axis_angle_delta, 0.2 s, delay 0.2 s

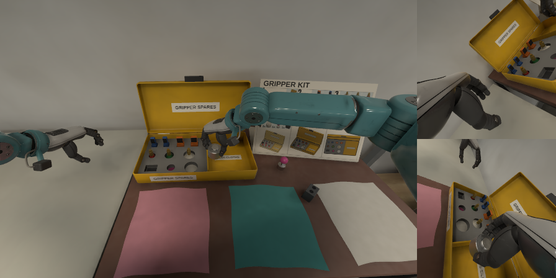R 541 -136 113, 0 -1 -100, 82 58 0, 40, tips 15 18 124, 21 72 125, 4 73 125. L 630 261 117, 23 -14 -96, -84 48 -27, 50, tips 15 -14 125, 21 -79 126, 4 -80 126. Base. Head -14 41. Camera 171 -21 498, 73 -19 -66, -25 -97 0

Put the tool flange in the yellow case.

right position: 1.2 6.6 -0.9; rotation: 0.02 0.01 1.00 13.0; gripper: 2.5; thumb: 0.3 3.2 -0.9; index: -0.1 -2.0 -0.5; middle: 0.1 -1.1 -0.3
left position: 0.0 0.0 0.0; gripper: 5.0; thumb: -0.1 0.0 0.0; index: 0.0 0.0 0.0; middle: 0.0 0.0 0.0
base: 0.0 0.0 0.0
head: -0.1 0.0
